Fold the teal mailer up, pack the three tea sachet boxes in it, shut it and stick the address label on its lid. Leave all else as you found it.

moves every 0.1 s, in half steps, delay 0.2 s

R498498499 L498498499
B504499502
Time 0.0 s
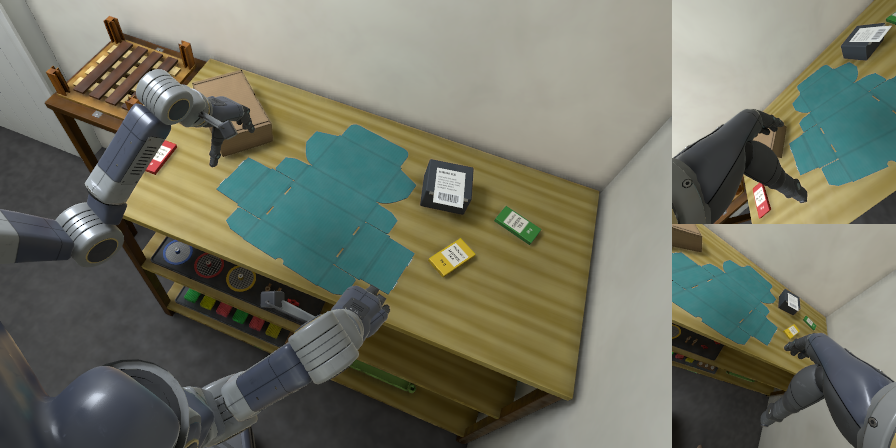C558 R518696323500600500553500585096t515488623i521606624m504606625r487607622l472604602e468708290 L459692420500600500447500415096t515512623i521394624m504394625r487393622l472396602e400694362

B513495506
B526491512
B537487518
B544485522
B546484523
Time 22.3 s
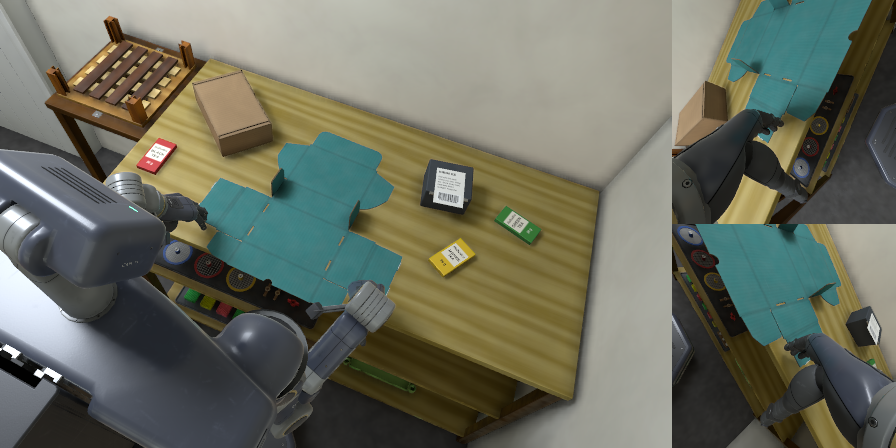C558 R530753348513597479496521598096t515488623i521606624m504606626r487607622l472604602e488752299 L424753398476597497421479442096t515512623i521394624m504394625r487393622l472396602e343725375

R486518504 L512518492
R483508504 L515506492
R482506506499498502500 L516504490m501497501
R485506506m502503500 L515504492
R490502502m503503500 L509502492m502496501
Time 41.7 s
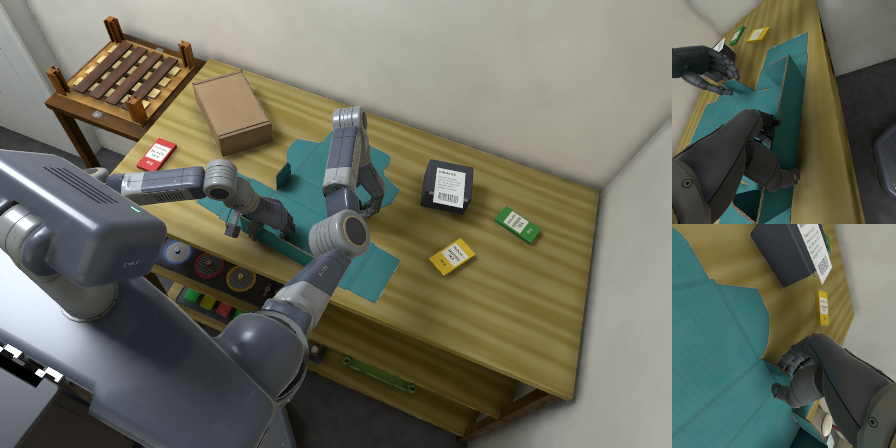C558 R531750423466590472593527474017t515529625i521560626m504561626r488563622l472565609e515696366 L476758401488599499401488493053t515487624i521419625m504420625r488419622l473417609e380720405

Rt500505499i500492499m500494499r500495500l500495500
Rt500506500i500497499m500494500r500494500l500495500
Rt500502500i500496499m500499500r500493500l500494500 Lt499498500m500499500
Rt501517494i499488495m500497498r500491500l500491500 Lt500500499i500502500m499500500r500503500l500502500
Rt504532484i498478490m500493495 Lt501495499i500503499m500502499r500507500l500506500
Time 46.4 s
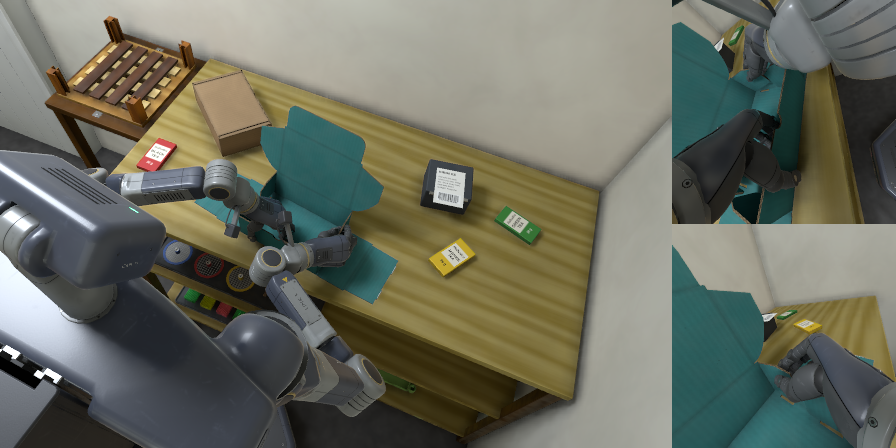C558 R521749402530552580595479478000t516541623i521555626m504550623r488547622l472549609e524741305 L476758401488599499401488493052t515490624i521424625m504421625r488425622l473423609e380720405

R491512492515500492500
R494510495509498495500
R494508498
hold
hold
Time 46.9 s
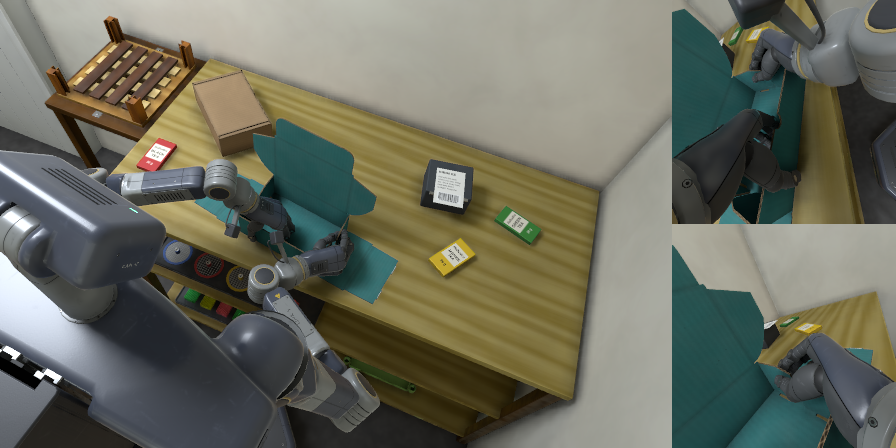C558 R520750400532540586594476476000t516541623i521555626m504550623r488547622l472549609e524742302 L476758401488599499401488493052t515490624i521424625m504421625r488425622l473423609e380720405

L496496499t500499500m500499500
Rt502532483i497468483m501489493 L496480499i500495500m500498501r500497500l500497500
L496458499i500496500m500497501r500493500l500495500
L493440496i500497500m500497500r500492500l500495500
L493434496m500498500l500495500
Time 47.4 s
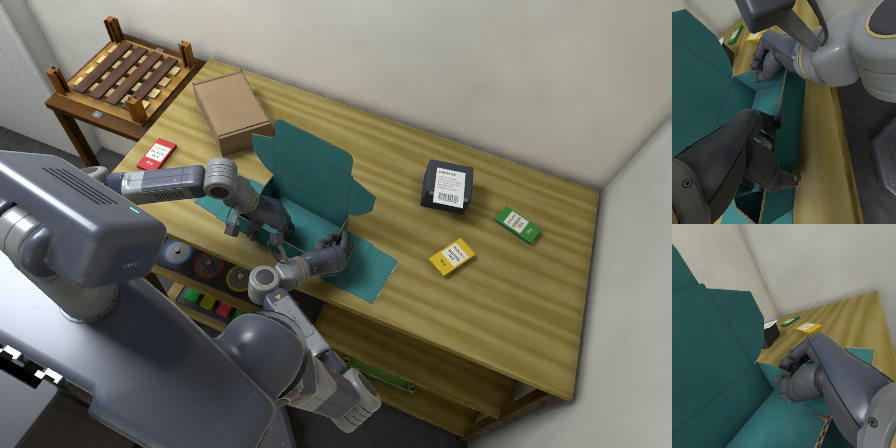C558 R520750400532540586594476476000t516540623i521554626m503549623r488547622l472549609e524742302 L475755401487599499401486493054t515489624i521420625m504420625r488423622l473421609e381718406

L490436499e506464521
L476446514502492501500
L459458528503484500500l500499500
L437470544504476498500
L423480555507470498500
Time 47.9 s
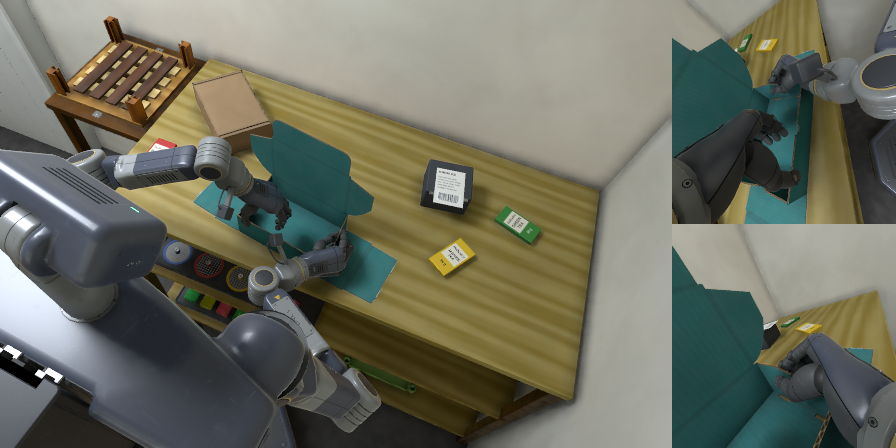C558 R520750400532539586594475476000t515540623i521554626m502549623r488547622l472549609e524742302 L471739403486599499402486489056t515489624i521417625m504417625r488417622l473415609e379711410

L416484560508468499500e425500477
L416486560508468499500e431498474
L420488558506466499500e438500472
L421492554504466501500
Rt502532483 L423500548502466504500
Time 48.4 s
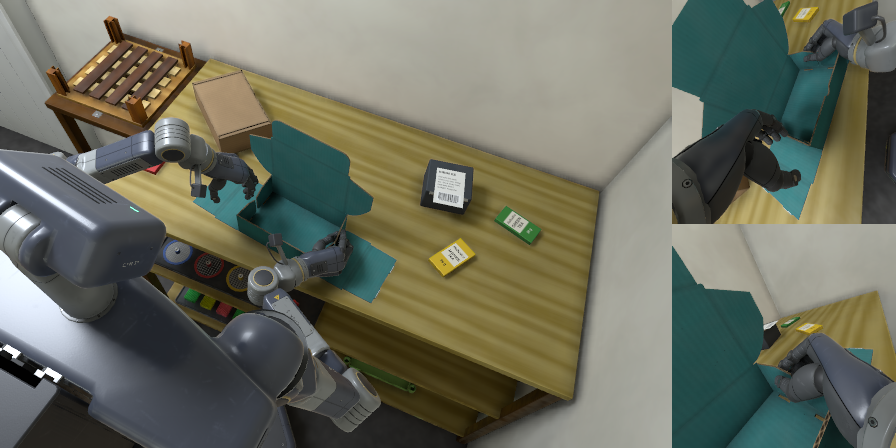C558 R520750400532539586594475476000t515540623i521554626m502549623r488547622l472549609e524742302 L450733419488599502409490460056t515489624i521417625m504417625r488417622l473414609e360712403

L429510542496466507500
L431516539495466509500
L435522537496470507500e472502477
L443544531496478505500e472512469
L454564524497486503500
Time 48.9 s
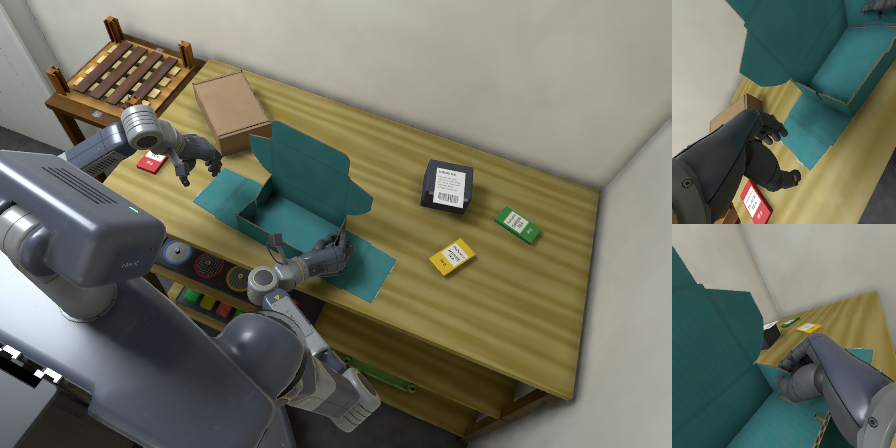C558 R520750400532539586594475476000t515540623i521554626m502549623r488547622l472549609e524742302 L430735431484599496427485434056t515489624i521417625m504417625r488417622l473414609e350713396

L469562516
L481548510
Rt501532483i497469482m503489493 L492526504
L497508500
hold
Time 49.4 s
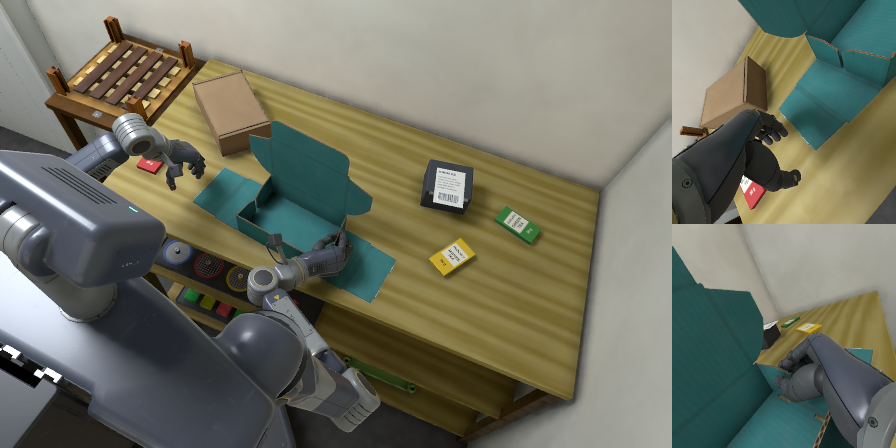C558 R519750400532539586594475476000t515540623i521554626m502549623r488547622l472549609e524742302 L420750437482598492433482428056t515489624i521417625m504417625r488417622l473414609e346720387

hold
hold
hold
L497512497503500503500
L494524498505500507500
L495534496508502509500
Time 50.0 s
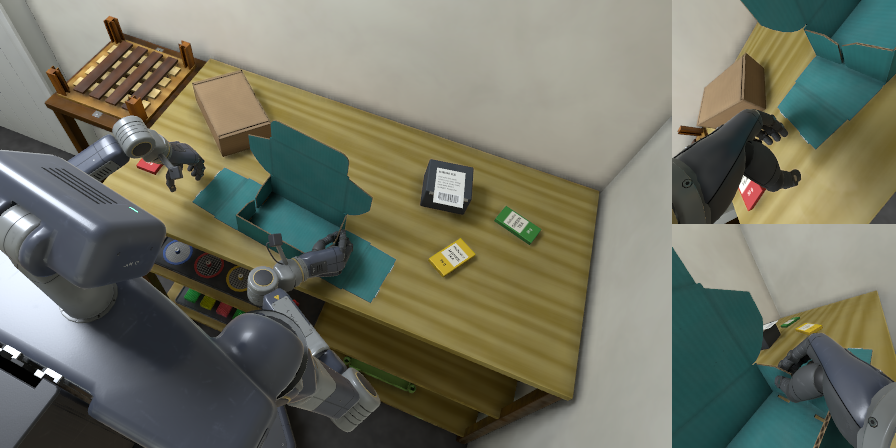C558 R519751400533539586594475476000t515540623i521553626m504549623r488547622l472549609e523742302 L420751437482598494433483428056t515489624i521417625m504417625r488417622l473414609e346720387

L499536494509502510500
L506526492508502506500
L512514492505500504500
L515510489e506498508
L517508486i501497500
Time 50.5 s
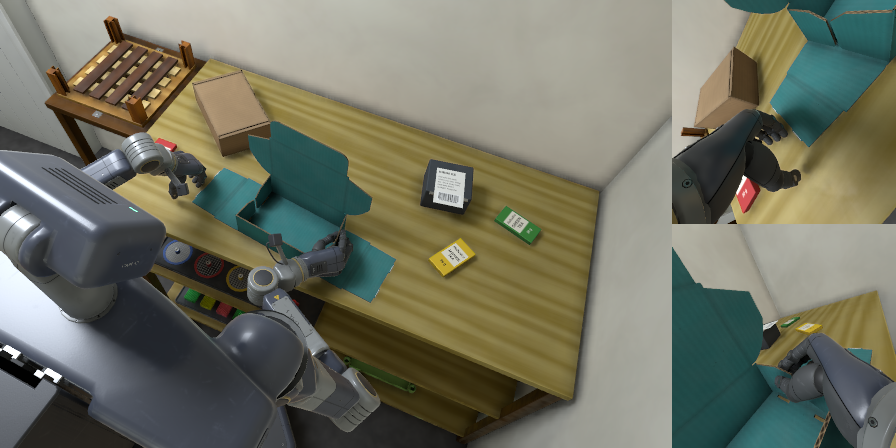C558 R519751400533539586594475476000t515540623i521553626m504549623r488547622l472549609e523742302 L420758436475597501434484427055t515489624i520420625m504417625r488417622l473414609e347723385

L514508486
L512508489494502501500i502495501
L506502492491500495500i503494501
L502496494486498488500
L503492497481498482500i504493501
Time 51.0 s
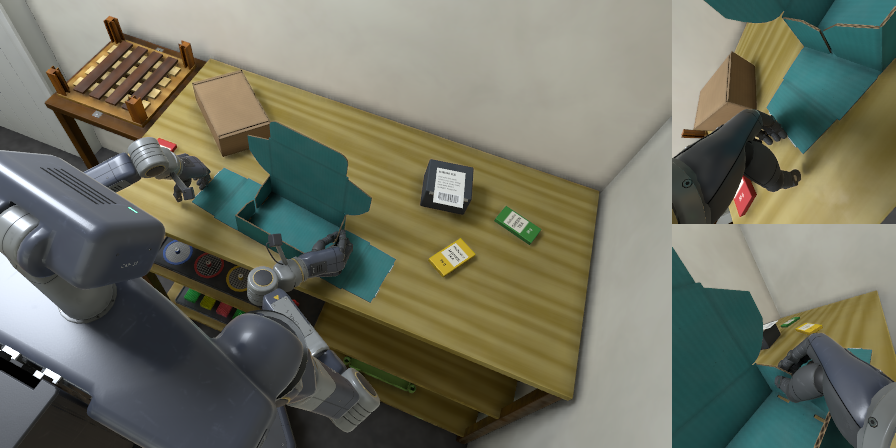C558 R519751400533539586594475476000t515540623i521553626m504549623r488547622l472549609e523742302 L423758435477597499434483427055t515489624i519420625m504417625r488417622l473414609e348723386

L503486497479498475500
L503482497477496471500i503495500
L504484495479496469500
L505486494481498466500i504497499
L506488492483500465500
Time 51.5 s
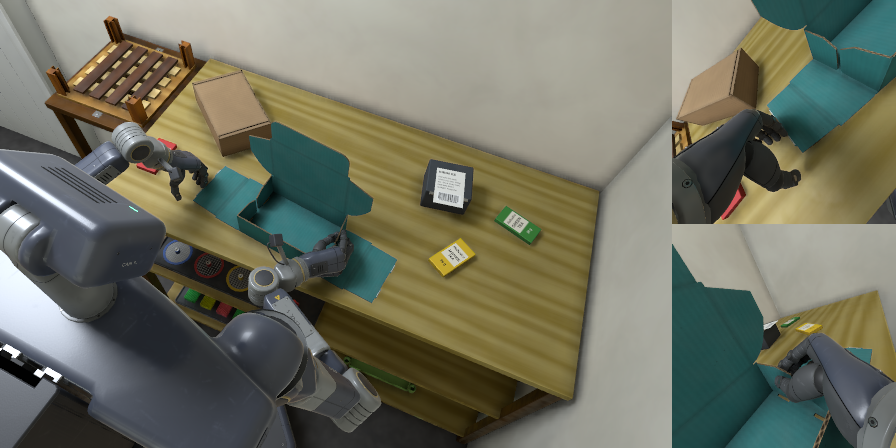C558 R520751400532539586594475476000t515540623i521553626m504549623r488547622l472549609e524742302 L423755434498598481434485426057t515489624i520417626m504417625r488417622l473414609e347726381

L508490491484502466500
L510494491485506464500e503518474
Rt502532483i497468481 L513494490485510464500
L515496489487514466500
L520498488494520469500i505495501
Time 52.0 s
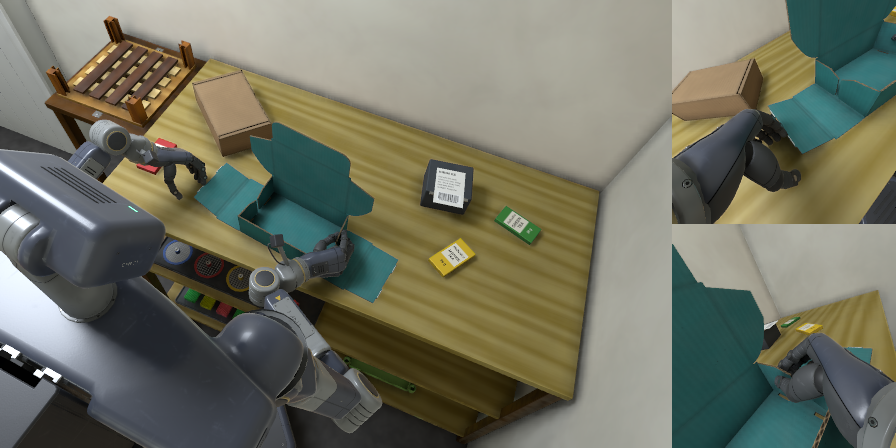C558 R520751400532539587594475476000t515540623i521554626m504549623r488547622l472549609e524741302 L424752434528591468431496428056t515489624i520418625m504417625r488417622l473414609e347731373

L521500487499526473500
L524502486504530477500
L526506485508532481500
L524510484507528485500i504492501
L523512482503524490500i504491501
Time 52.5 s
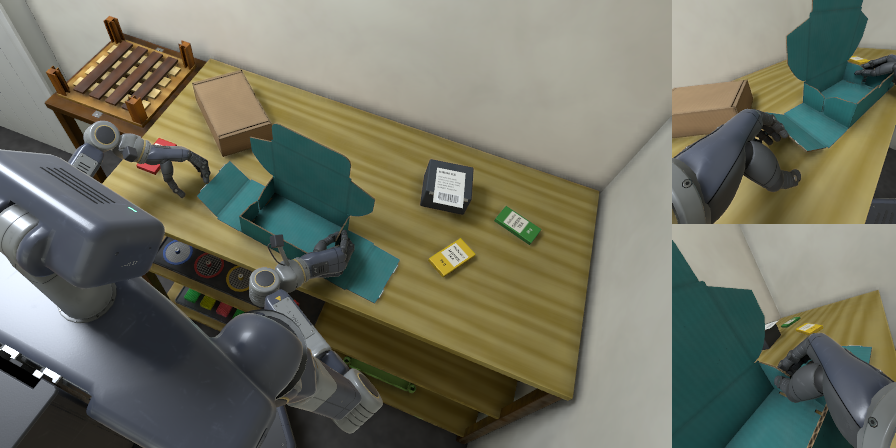C558 R520750400532538587594475476000t516540623i521554626m504549623r488547622l472549609e525741301 L427750434542583464420516443055t515489624i522420625m504417625r488417622l473414609e351734373

Li503491501
hold
L516516484499508504500i501493502
hold
Li500493501
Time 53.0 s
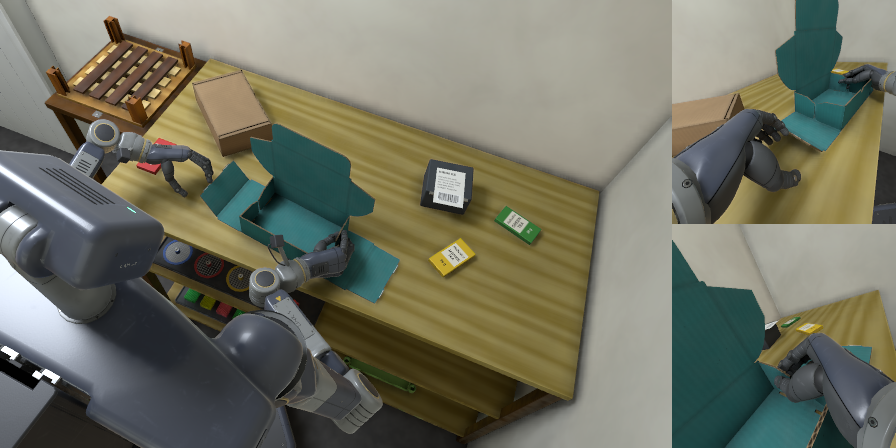C558 R520750400532538587594475476000t516539623i521554626m504549623r488547622l472549609e525741301 L428749434546581463417524450057t515489624i524417625m504417625r488417622l473414609e352734374

hold
Li499494500
L513518487493506505500i499494500
L510516491487504500500i498494500
L510516491480502493500i498495500
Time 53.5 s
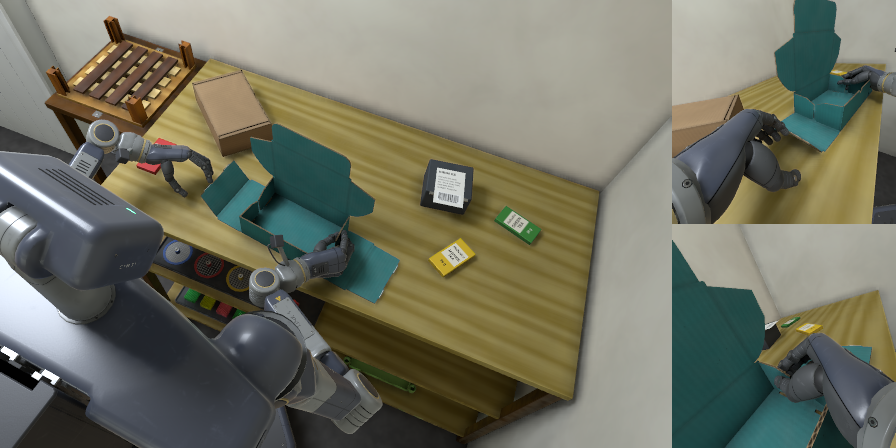C558 R520750400532538587594475476000t516539623i521554626m504549623r488547622l472549609e525741301 L428749433546580462417525450057t515489624i524416626m504417625r488417622l473414609e353734374

L510516491473500488500i497495500
L510516491470500486500
L510516491469500484500e510506501
L513516487470498483500i498495500e511508499
L516514487470498483500i497496500
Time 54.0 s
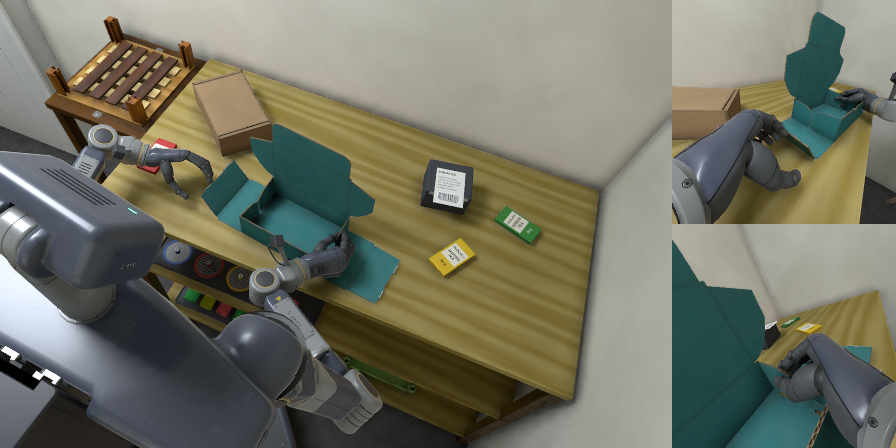C558 R520751400532538587594475476000t516539623i521553626m504549623r488547622l472549609e524741301 L429750432559561448422525442057t515489624i522416626m504417625r488417622l473414609e355736373

L516514487473498485500
L513508490478500489500i498500500
L505498494488500493500
Li500502499
L500498497500500500500i501502499
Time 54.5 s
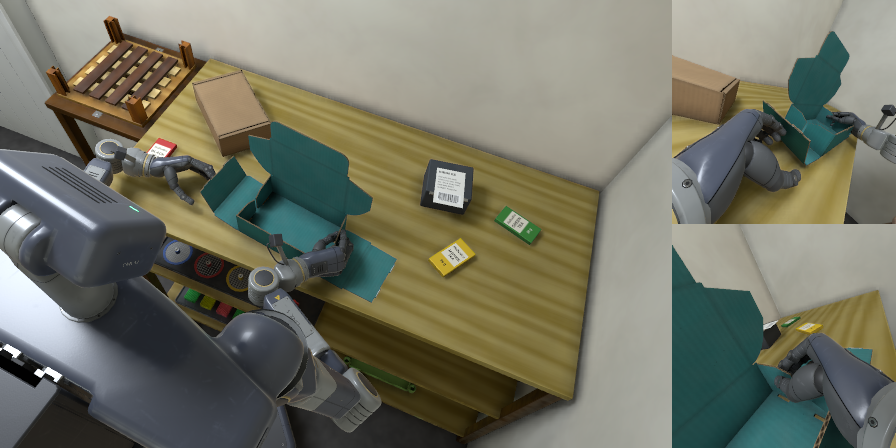C558 R520751400532539586594475476000t515540623i521553626m504549623r488547622l472549609e524742302 L432751430567541438427522435059t515489624i519413626m504417625r488417622l473414609e359739372

Li501502499
Li501502500
Li502502500
hold
Li502501501
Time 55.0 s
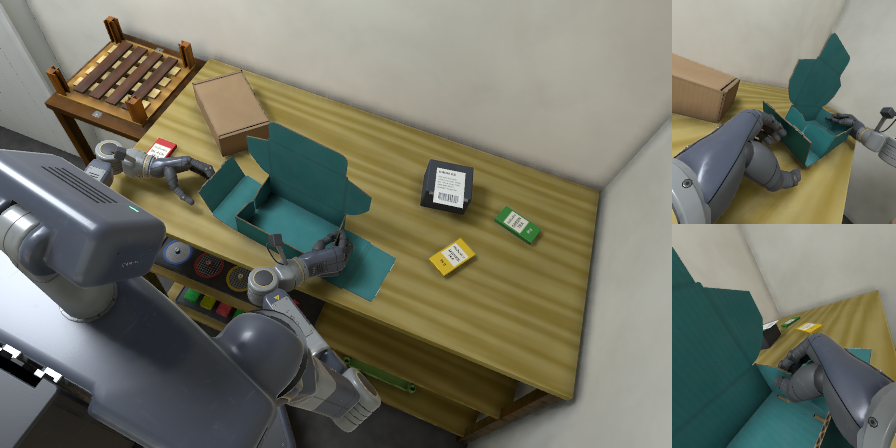C558 R519751400532539586594475476000t515540623i521553626m504549623r488547622l472549609e524742302 L431751430567541438427522435057t515489624i519417625m504417625r488417622l473414609e359739371

hold
L503500497
L504500495i501500500
hold
hold
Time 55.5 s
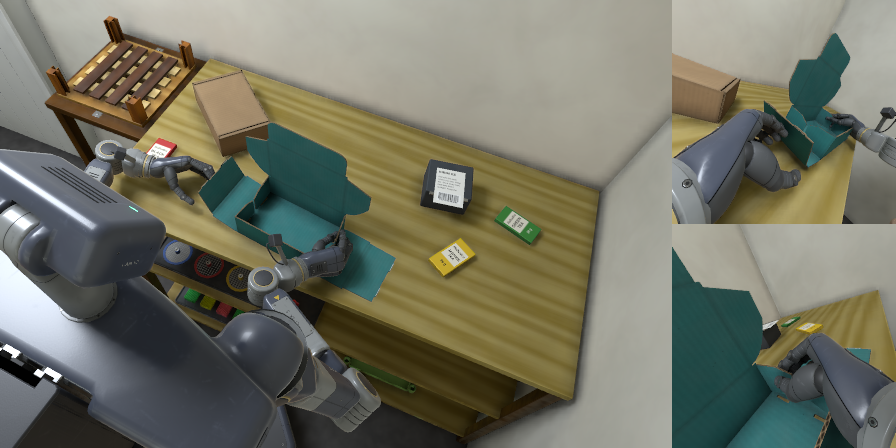C558 R519751400532539586594475476000t515540623i521553626m504549623r488547622l472549609e524742302 L432751430567541438427522435056t515489624i521418626m504417625r488417622l473414609e359739371

hold
L501498496507502498500
L504498495515506494500i500499500
L508496494522510492500
L508496494527512489500
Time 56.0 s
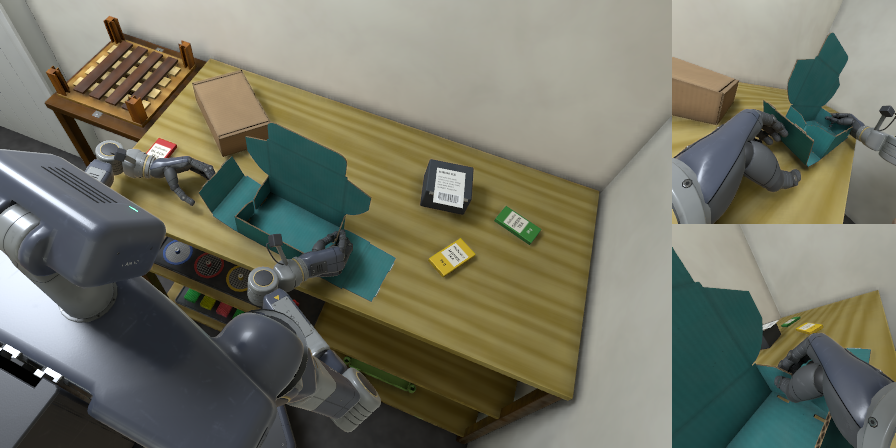C558 R519751400532539586594475476000t515540623i521553626m504549623r488547622l472549609e524742302 L432751430567543439427527438056t515489624i521418625m504417625r488417622l473414609e359739371

L508496494531512487500
L511494493531512487500
L512492495530514489500e502494517
L514490496530514489500e501490521
L514488496531512487500
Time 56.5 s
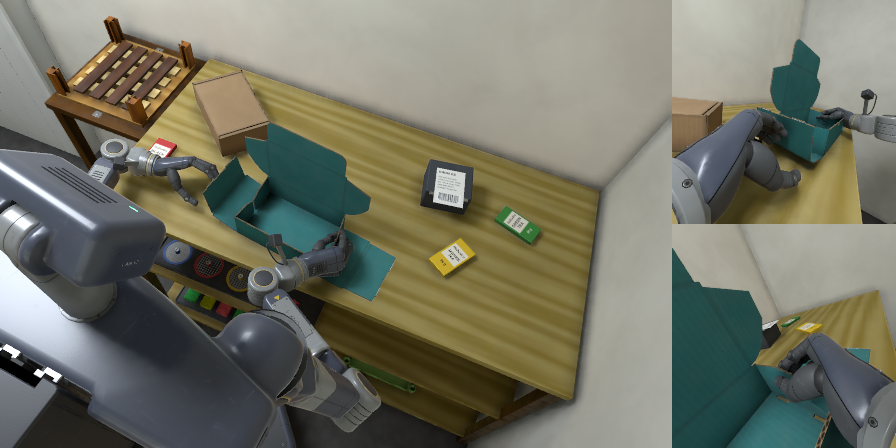C558 R519751400532539586594475476000t515540623i521553626m504549623r488547622l472549609e524742302 L434750429566551445425550457056t515489624i521417625m504417625r488417622l473414609e361739375

L515486497531512487500
L515486497532514490500i501499500
L515486497532514490500
L518486497531512487500
L518486497531512487500i500498500
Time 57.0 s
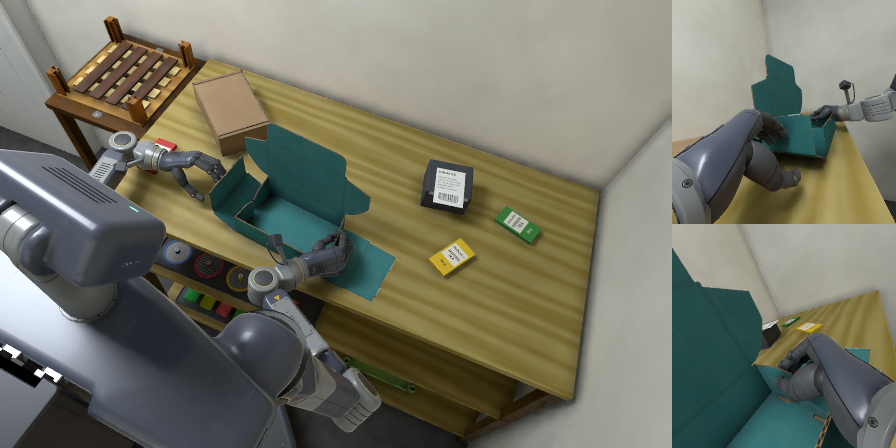C558 R519751400532539586594475476000t515540623i521553626m504549623r488547622l472549609e524742302 L438747429566559453428568484056t515489624i521418625m504417625r488417622l473414609e363737380

L518486497530512489500
L519486495530512489500
L526484493529514487500e508490522
L533484488529516487500e509488523
L545484483522516489500
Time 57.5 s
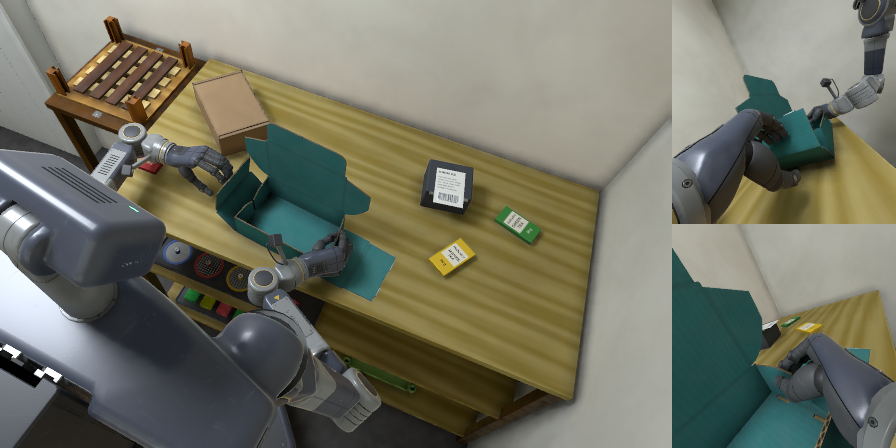C558 R519751400532539586594475476000t515540623i521553626m504549623r488547622l472549609e524742302 L444743429568563463437576514057t515489624i521417625m504417625r488417622l473414609e366735384

L557486475515516494500
L562494469512512502500i500499501
L561504467508508509500
L551508470509504518500i500501500
L542508475514502524500e501488514
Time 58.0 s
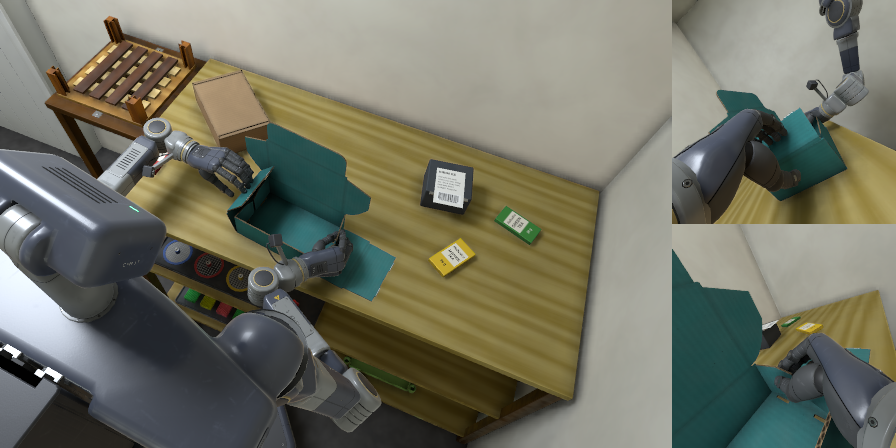C558 R519751400532539586594475476000t515540623i521553626m504549623r488547622l472549609e524742302 L458741423565567464441574532058t515489624i521415626m504416625r488417622l473414609e372734389

L529504480513500521500e496486515
R498502499500502500500m501488492 L520502485510500516500
L511500493505500509500
hold
Lt500499500
